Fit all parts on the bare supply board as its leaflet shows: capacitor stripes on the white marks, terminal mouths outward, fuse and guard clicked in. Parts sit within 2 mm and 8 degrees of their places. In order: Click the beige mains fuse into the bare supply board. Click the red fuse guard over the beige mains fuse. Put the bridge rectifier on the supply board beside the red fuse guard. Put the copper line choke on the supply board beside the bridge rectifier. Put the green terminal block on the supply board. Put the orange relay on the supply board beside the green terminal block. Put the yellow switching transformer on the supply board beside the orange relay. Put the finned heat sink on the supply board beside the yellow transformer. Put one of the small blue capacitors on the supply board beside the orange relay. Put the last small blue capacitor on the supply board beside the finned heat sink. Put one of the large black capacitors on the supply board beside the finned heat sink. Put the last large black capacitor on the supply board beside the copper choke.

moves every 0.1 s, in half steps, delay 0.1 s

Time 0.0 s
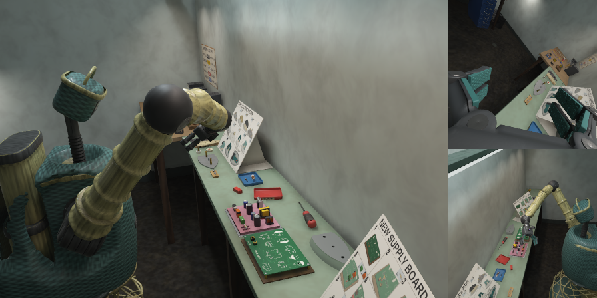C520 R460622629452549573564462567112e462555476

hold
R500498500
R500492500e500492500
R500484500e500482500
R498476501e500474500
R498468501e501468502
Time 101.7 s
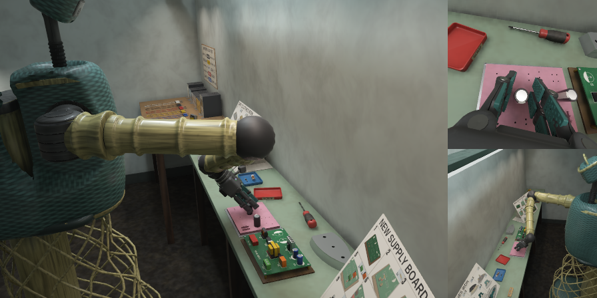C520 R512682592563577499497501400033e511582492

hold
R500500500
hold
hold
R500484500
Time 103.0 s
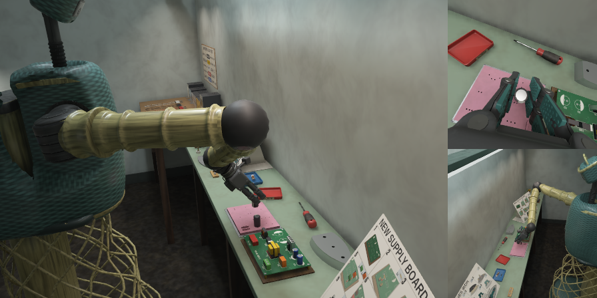C520 R519668578558577525539500408023e502564461

R531500425500434500500
R534500426501434502500
R534500426501436502500
R532500427499438503500
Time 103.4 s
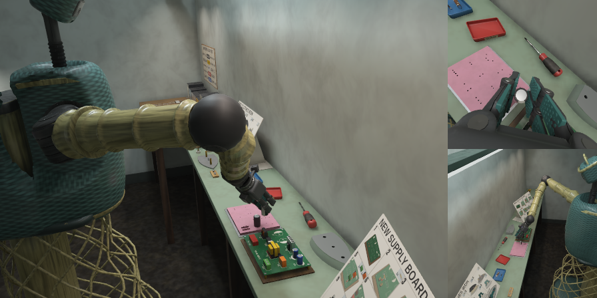C520 R526668562540577550578500437023e489552439

R532500432498440501500
R535500433500442500500
R535500433498444501500
R528512441498452501500
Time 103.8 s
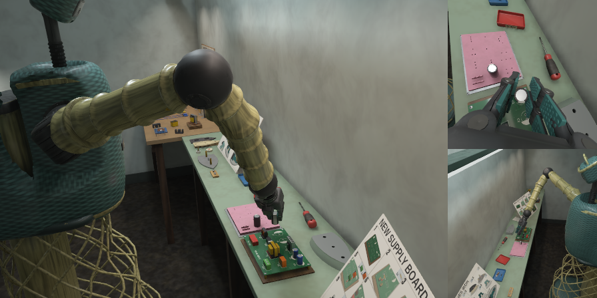C520 R533668547515576563597500477023e487529449

R521528453498462501500
R514538470498474501500
R510534484498486501500
R504520494
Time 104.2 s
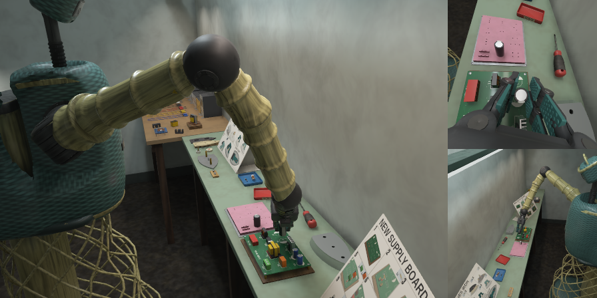C520 R536675540501577564600501497023e491529456

hold
R498500501499500498500
hold
hold
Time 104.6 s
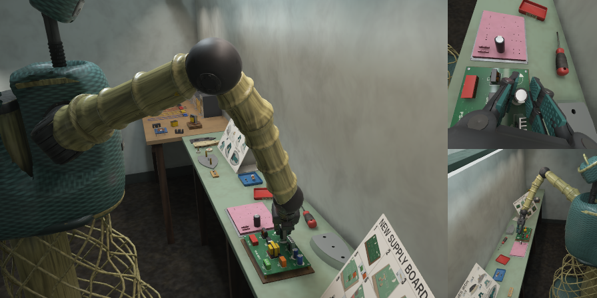C520 R536676540502577564600500498023e491530456

hold
hold
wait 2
R501502502
R499506503
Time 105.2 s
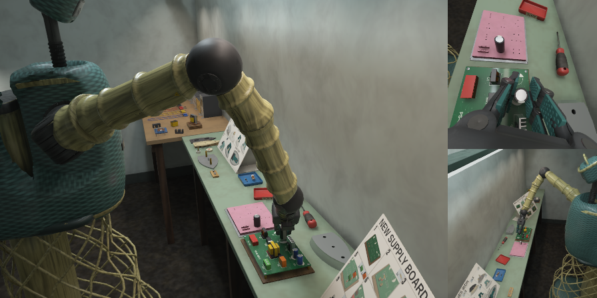C520 R536676540501577564600500498023e492530457

R498506501
R500504500
R500504500
R498506501
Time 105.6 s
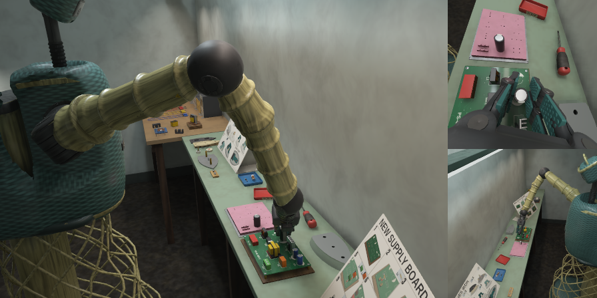C520 R536677540501577564600500498023e492531456

R498506501
R500506500
R500504500
hold
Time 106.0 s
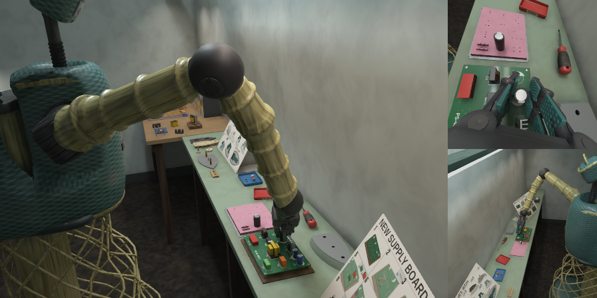C520 R536679540501577564600500498023e492533456

hold
R498502501500500500510
R498502501500500500508
hold
R501500502
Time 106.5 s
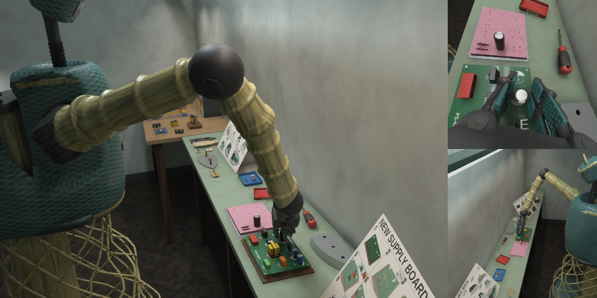C520 R536679540501577564600500498031e492533456

hold
hold
R498484501
R498466501
R500452500
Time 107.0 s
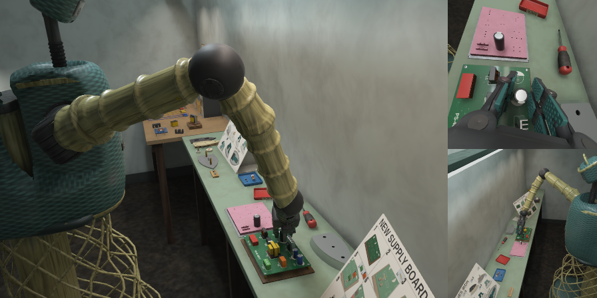C520 R536677540501577564600500498031e491530456

R499450503500502500500
R494464510500510500500
R489482519500520500503
R484494531500536500500
